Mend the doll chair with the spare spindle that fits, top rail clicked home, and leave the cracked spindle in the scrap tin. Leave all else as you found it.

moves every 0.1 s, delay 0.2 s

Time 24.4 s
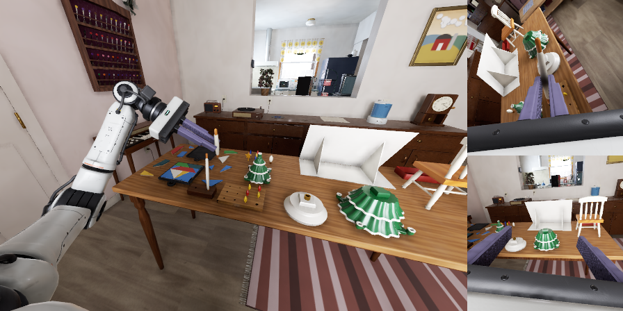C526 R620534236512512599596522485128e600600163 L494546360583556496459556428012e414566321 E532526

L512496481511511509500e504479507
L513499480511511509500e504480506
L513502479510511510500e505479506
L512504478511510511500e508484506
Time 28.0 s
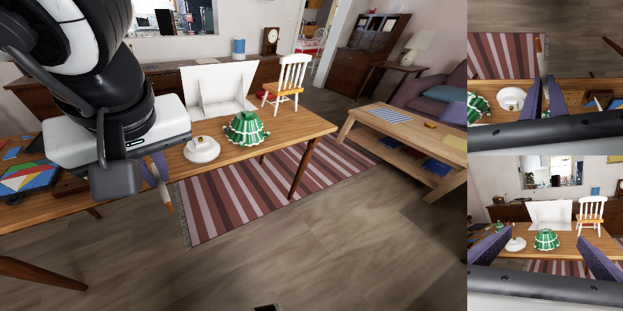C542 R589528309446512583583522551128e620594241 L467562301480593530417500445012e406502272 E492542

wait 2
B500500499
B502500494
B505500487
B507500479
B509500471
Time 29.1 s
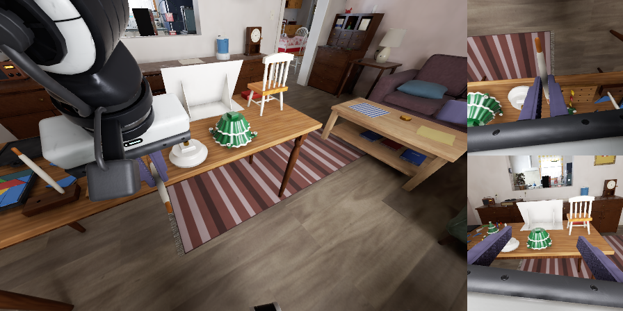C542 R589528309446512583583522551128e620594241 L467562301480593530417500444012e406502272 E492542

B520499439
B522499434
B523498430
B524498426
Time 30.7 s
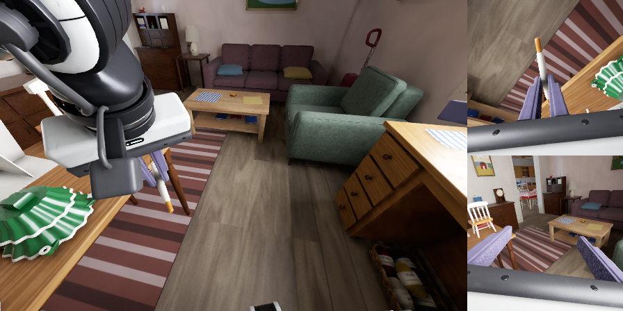C542 R589528309446512583583522551128e621594239 L467562301480593530417500444012e408502276 E492542

B519499444
B516499450
R499500500 B514499457
B512500463
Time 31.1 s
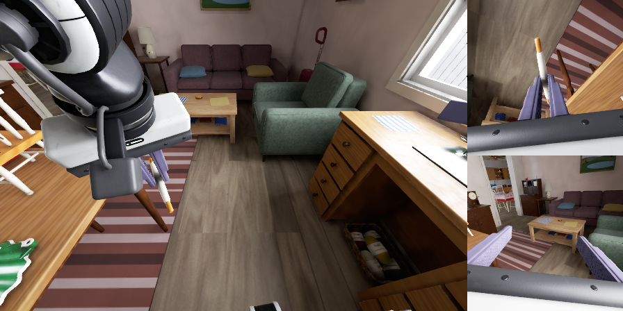C542 R589528309446512583583522551128e620594241 L467562301480593530417500444012e406502272 E492542

B510500470
B508500478
R500500500 B505500485
R499500501 L499500499
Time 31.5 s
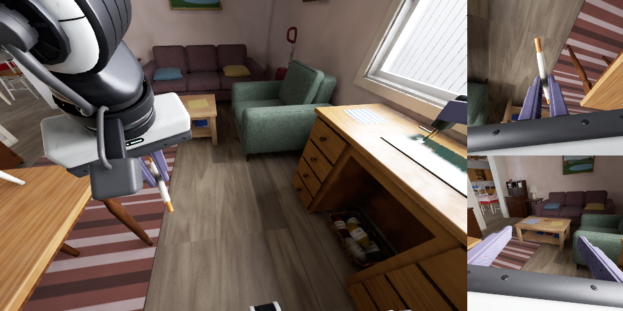C542 R589528309446512583583522551128e620594241 L467562301480593530417500444012e407502273 E492542

B502500499
B506500501
L500500501 B511500502
B516500503
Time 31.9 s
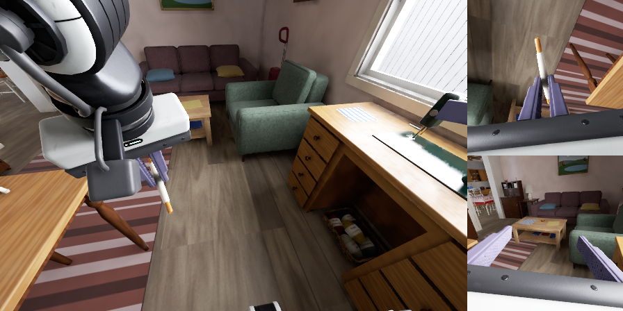C542 R589528310446512583583522551128e620594242 L467562301480593530417500445012e406502273 E492542

B521500503
B526500504
B531500505
B535500506
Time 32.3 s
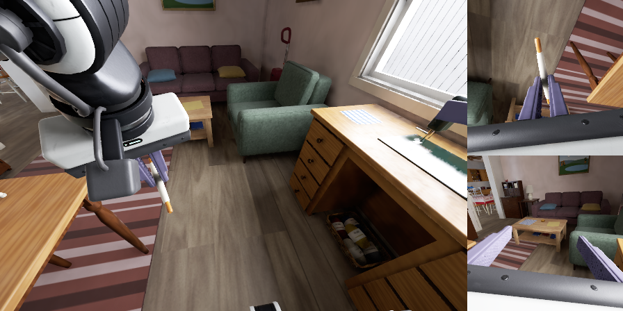C542 R589528310446512583583522551128e620594243 L467562301480593530417500444012e406502274 E492542

B539500506
B543500507
B548501508
B552501509
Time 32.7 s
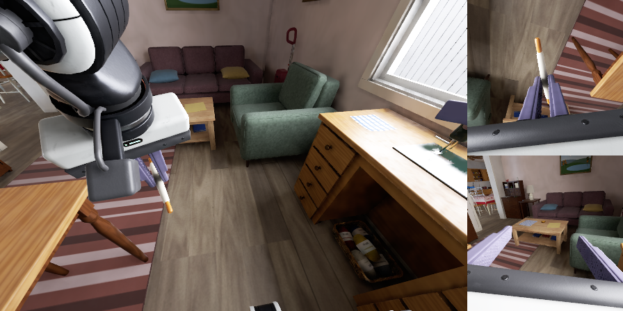C542 R589528310446512583583522551128e620594244 L467562301480593530417500444012e406502274 E492542

B555500509
B558500509
B561501510
B563501511
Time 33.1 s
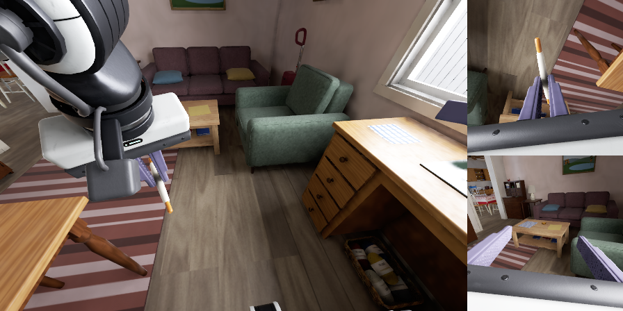C542 R589528310446512583583522551128e620594245 L467562301480593530417500444012e405502275 E492542

B566501511
B568500511
B570500512
B571501512
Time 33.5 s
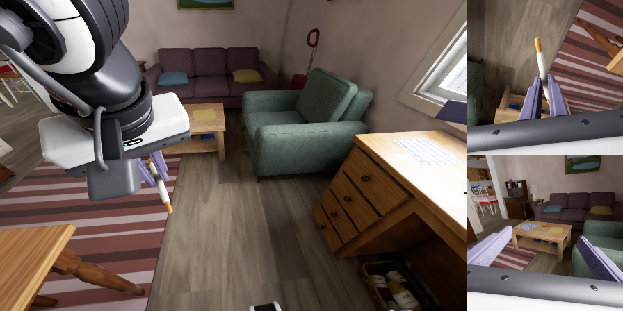C542 R589528310446512583583522551128e620594246 L467562301480593530417500444012e405502276 E492542

B572501512
B573501512
B573501512
B573501512
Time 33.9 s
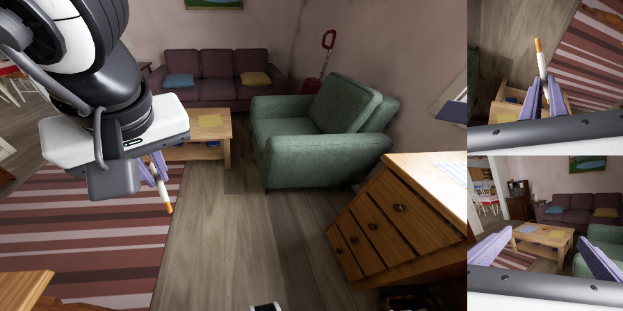C542 R589528310446512583583522551128e620594246 L467562301480593530417500444012e405502276 E492542

B573501512
B572501512
B571501512
B569500511
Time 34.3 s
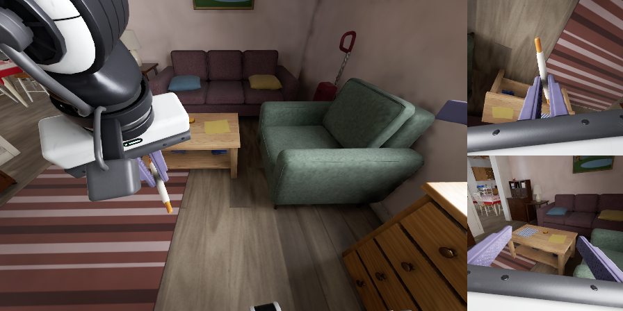C542 R589528310446512583583522551128e619594246 L467562301480593530417500444012e405502275 E492542

B567500511
B565501511
B563501511
B561501510
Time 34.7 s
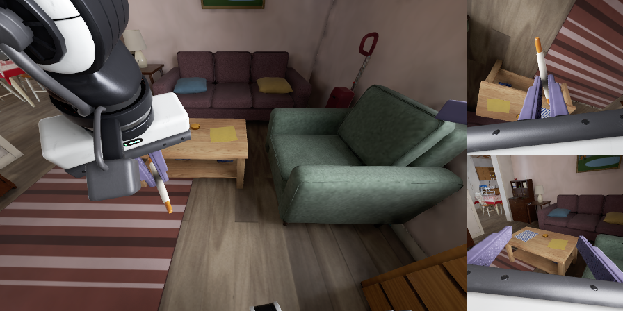C542 R589528310446512583583522551128e619594245 L467562301480593530417500444012e405502275 E492542

B557500509
B554500509
B550500509
B547501508
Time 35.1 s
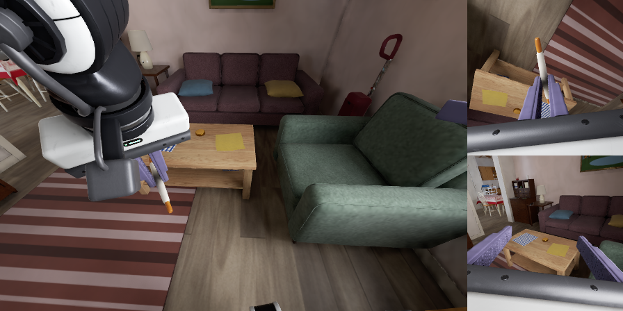C542 R589528310446512583583522551128e620594244 L467562301480593530417500444012e405502274 E492542

B542501507
B538500506
B534500505
B529500505
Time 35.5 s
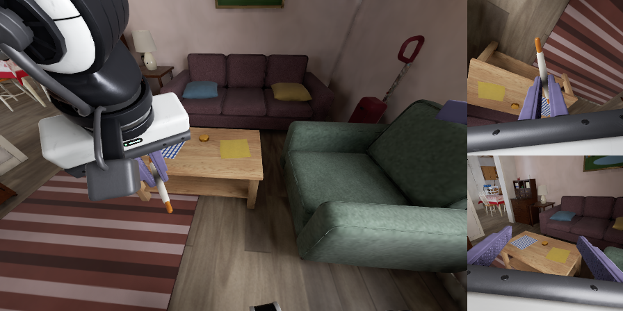C542 R589528310446512583583522551128e620594243 L467562301480593530417500444012e406502274 E492542

B524500504
B520500503
B515500502
B509500502
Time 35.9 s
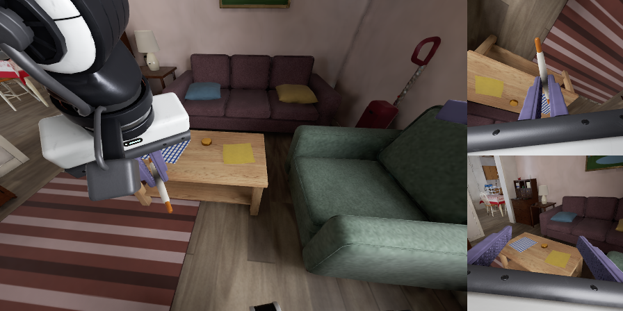C542 R589528310446512583583522551128e620594241 L467562301480593530417500444012e406502272 E492542

B504500501
hold
hold
hold
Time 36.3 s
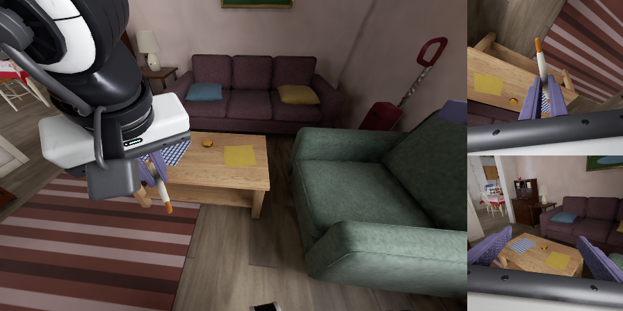C542 R589528310446512583583522551128e620594241 L467562301480593530417500444012e406502272 E492542

B501500502
B502500505
B503500509
B505500514
B507500519
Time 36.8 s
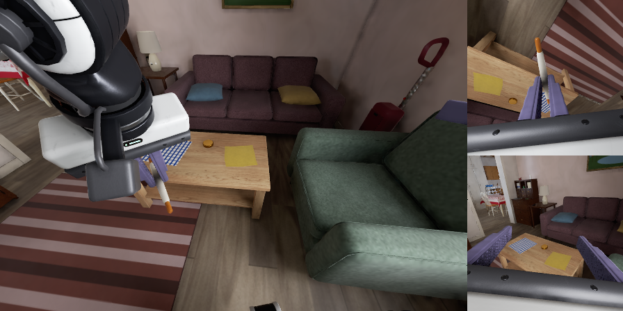C542 R589528310446512583583522551128e620594242 L467562301480593530417500444012e406502272 E492542

B508500523
B509500527
R499500500 B510500532
L499500500 B512501536
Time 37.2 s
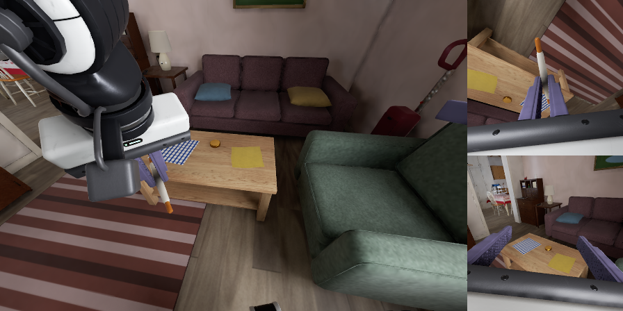C542 R589528310446512583583522551128e620594243 L467562301480593530417500444012e405502271 E492542

B513501540
B514501544
B516500548
B517501551
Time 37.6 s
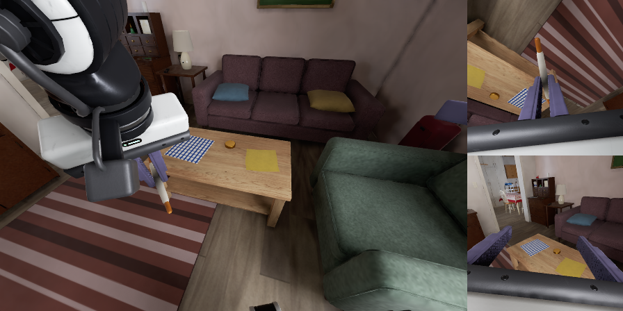C542 R589528310446512583583522551128e620594244 L467562301480593530417500444012e405502271 E492542

R500500501 B518501555
B519501558
B520501562
B521501565
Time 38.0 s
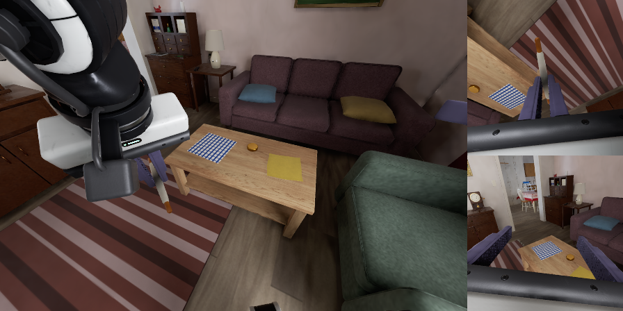C542 R589528310446512583583522551128e619594245 L467562301480593530417500444012e404502271 E492542

B522501567
B523502570
B524502573
R499500500 B525502575
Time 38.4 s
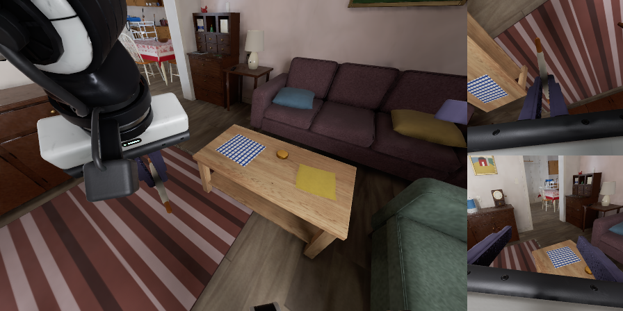C542 R589528310446512583583522551128e619594246 L467562301480593530417500444012e404502270 E492542

B525501577
B526502579
L499500499 B527502580
B527502582
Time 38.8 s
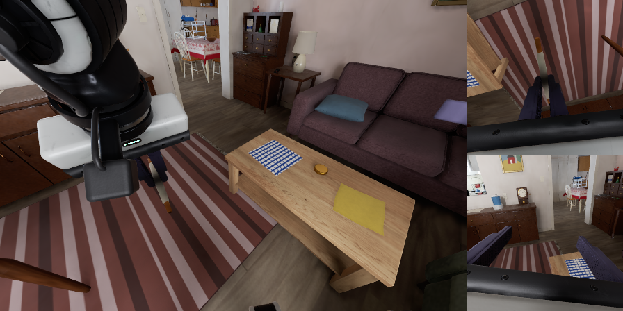C542 R588528310446512583583522551128e619594246 L467562301480593530417500444012e404502270 E492542

L500500500 B527502583
B527502584
B528502585
B528502585
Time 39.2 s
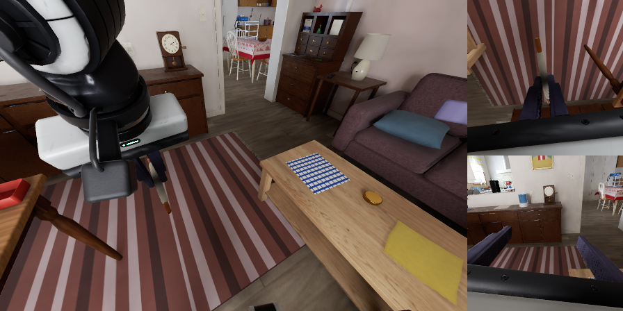C542 R588528310446512583583522551128e619594246 L467562301480593530417500444012e404502270 E492542

B528502585
B528502585
B528503585
B528503585
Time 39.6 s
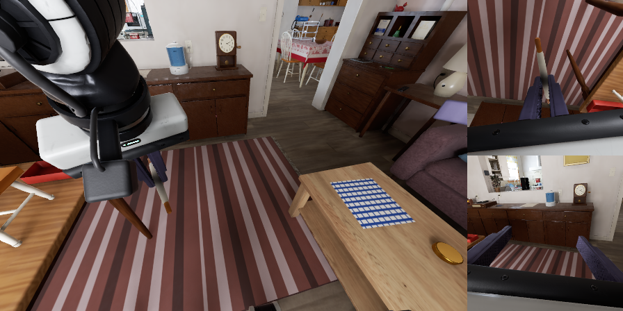C542 R588528310446512583583522551128e620594241 L467562301480593530417500444012e406502272 E492542

B527502584
R500500500 B527502583
B527502581
B526502580
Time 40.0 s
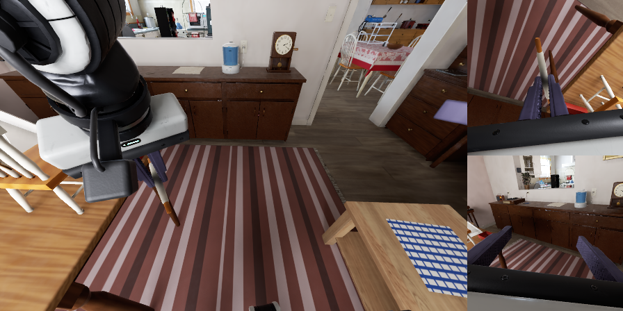C542 R588528310446512583583522551128e619594246 L467562301480593530417500444012e404502270 E492542

B525502578
B525502576
B524501574
B524501572
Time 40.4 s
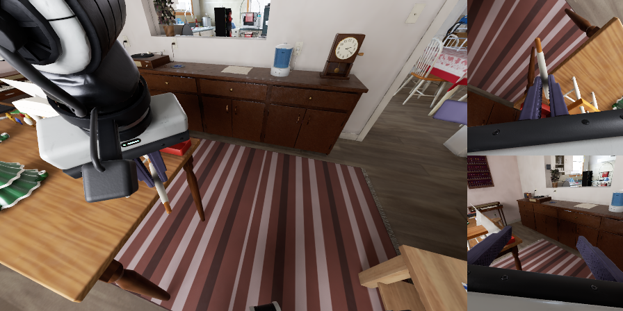C542 R588528310446512583583522551128e619594246 L467562301480593530417500445012e404502270 E492542

B523501569
B522502567
B521502564
B520501560
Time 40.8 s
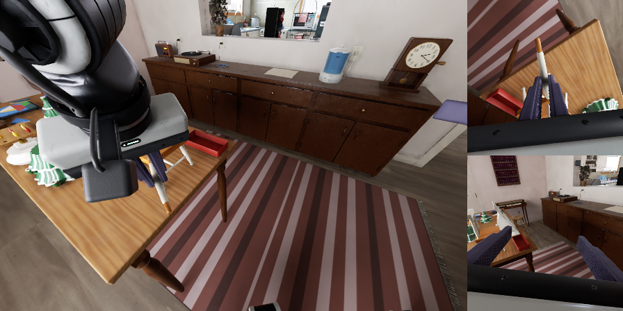C542 R588528310446512583583522551128e620594241 L467562301480593530417500445012e406502272 E492542

B518500557
B517501554
B517501550
B516501546
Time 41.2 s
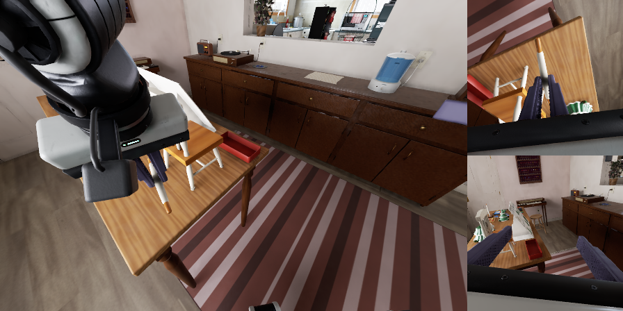C542 R588528310446512583583522551128e619594244 L467562301480593530417500444012e404502271 E492542

R501500500 B514500543
B512500539
L501500500 B511500534
R500500499 B510501530
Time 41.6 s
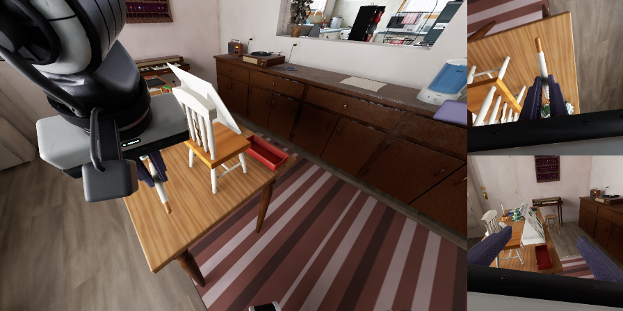C542 R589528310446512583583522551128e620594241 L467562301480593530417500444012e406502272 E492542

B509501526
B507500522
R501500500 B505500517
R502500499 B504500512
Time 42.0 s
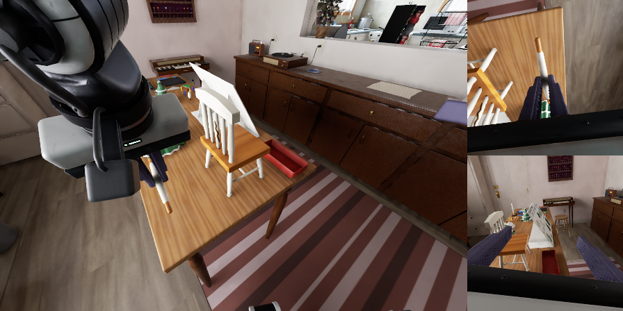C542 R589528310446512583583522551128e620594242 L467562301480593530417500444012e406502272 E492542

B503500508
R500500500
hold
hold
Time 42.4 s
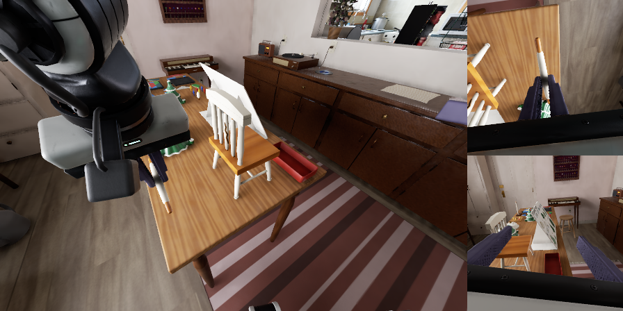C542 R589528309446512583583522551128e620594241 L467562301480593530417500444012e406502272 E492542

hold
L503511505500505500500
L507523510500510500500
L510533514500513500500
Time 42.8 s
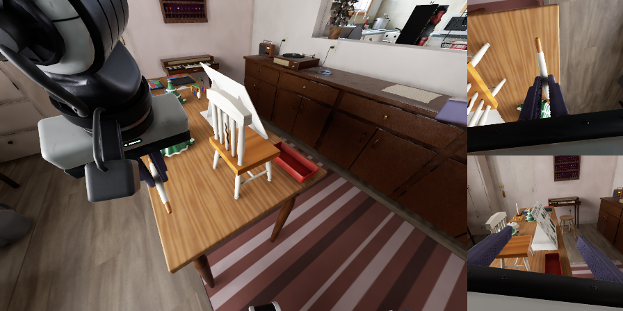C542 R589528310446512583583522551128e620594241 L467563301481593530416500445012e406503273 E492542

L512538516500516500500
L513540517501517500500
L513540518501517499500
L513540517500517499500e500523508
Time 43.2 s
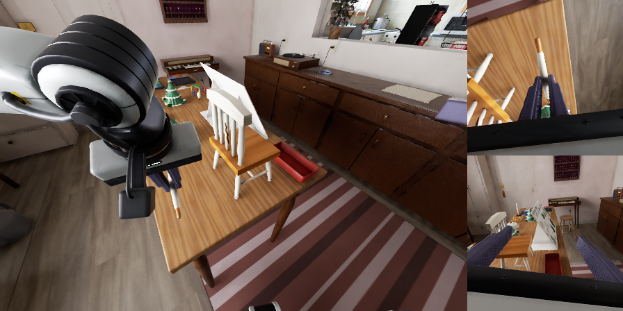C542 R589528310446512583583522551128e620594241 L472578308487593533407499464012e406513278 E492542

L512540517500516500500e499521507
L510538514501514500500
L507535510501511499500
L504530505
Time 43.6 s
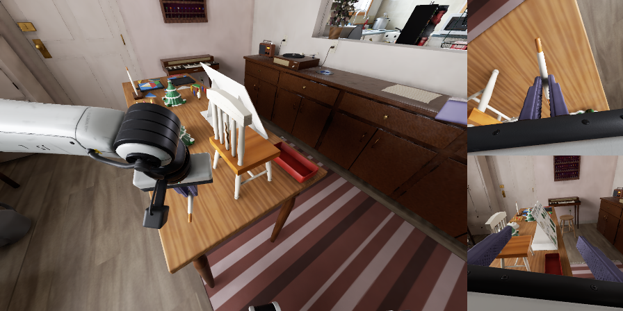C542 R589528310446512583583522551128e620594241 L477596315495593535401499488012e407523282 E492542

L501524502500501500500
L500517500
L500512500500500500518
hold
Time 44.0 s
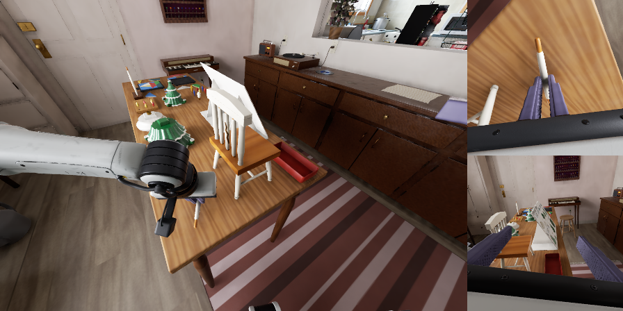C542 R589528310446512583583522551128e620594241 L479608317498593536400500496012e407530283 E492542

L500501500
hold
hold
hold
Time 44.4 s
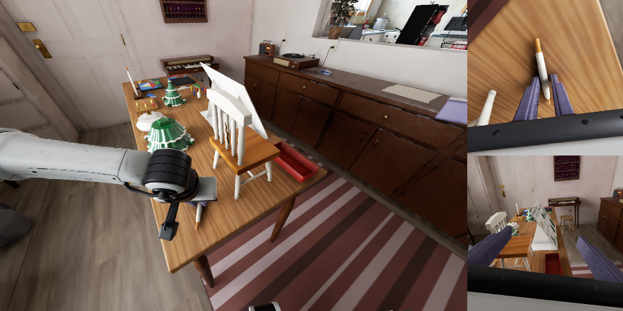C542 R589528310446512583583522551128e620594241 L479610317498593536400500496030e407531283 E492542

hold
hold
hold
hold
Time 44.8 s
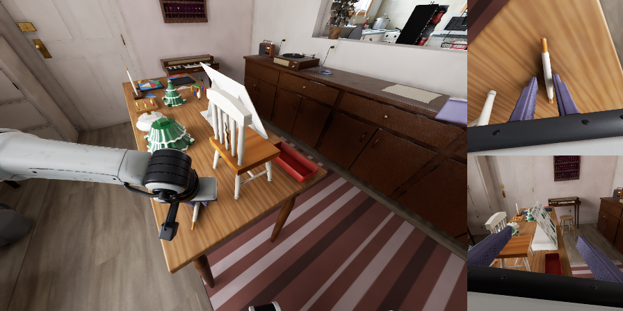C542 R589528310446512583583522551128e620594241 L479610317498593536400500496030e407531283 E492542

hold
R493500505500494498460 L500488500
R485501510501488496460 L500476500500500500520
R481501513502486496460 L502466502500499500500
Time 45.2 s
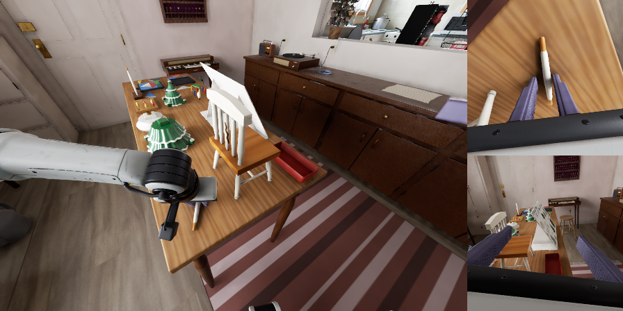C542 R588528310445513583583522552128e621593242 L479610317498593536400500496030e407530283 E492542

R479501514502485496460 L503460503500498500500
R479501513501483495460 L505455504500497500500
R479501513501483495460 L506452505500496500500
R479501513502484495468 L507450506499496500500e511472497
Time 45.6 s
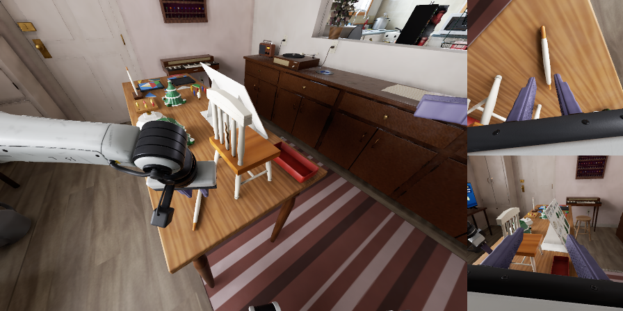C542 R580529316428515568570515570065e624589246 L480594318498593536400500494050e408521282 E492542

R479501513502484495500 L507450506499496500500
R480501512502484495500 L506450505500496500500
R480502512502484495500 L506451505500496500500
R480502512502483495500 L507451506500496500500
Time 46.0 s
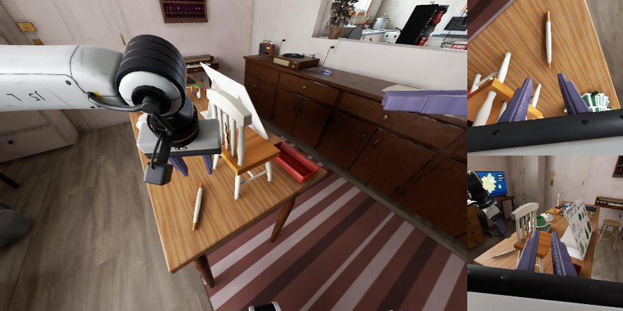C542 R570530321415521548550509586023e629580253 L483572321496593535401500487050e413509280 E492542

R480502512502483495500 L508451507500496500500
R480502512501484495500 L508451507500495500500
R481503511501485496500 L508451508500495500500e524474493
R482503511502485496500 L510452509500494500500e527468487
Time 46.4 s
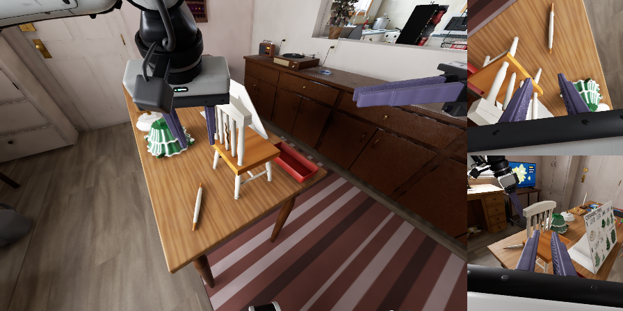C542 R561531327407527525526503596023e633566262 L486549323494594535402501481050e421500279 E492542

R481503511502484495500 L512453510500493500500e532469486
R480504511502484495500 L514455512500491500500e541472486
R480505510502484495500 L518461516501489500500e549480490
R480505509501484495500 L523480520501486500500
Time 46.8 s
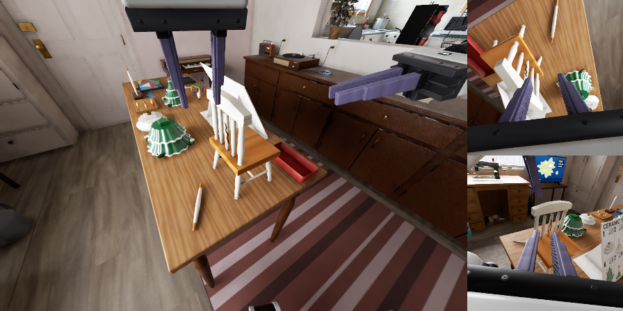C542 R554532331406533505505501600023e629561274 L490531327491594533404500473050e430490275 E492542

R478506507501484495500 L525500522500485500500
R474512504502484495500e475487526 L520512519500487500500
R471518502502485495500e482485518 L514515512501491500500
R467524505502488496500e480491517 L506509506
